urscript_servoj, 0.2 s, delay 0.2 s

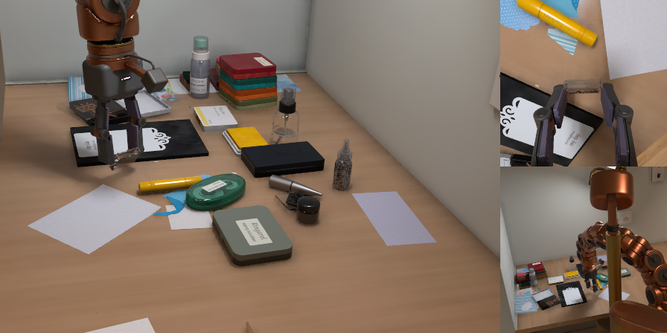R joints -54 12 -19 22 31 19 72, 244 499 797, 9 -2 -100, -21 -98 0, 41. Torso joints 485. Camera 833 -217 1236, -41 79 -45, 87 49 5
servoj([-0.9420, 0.2039, -0.3284, 0.3786, 0.5330, 0.3232, 1.2549])
rq_move(147)
set_torso([0.485])

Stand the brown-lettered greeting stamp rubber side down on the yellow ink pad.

servoj([-0.8918, 0.1979, -0.5380, 0.3382, 0.5003, 0.3546, 1.6133])
rq_move(167)
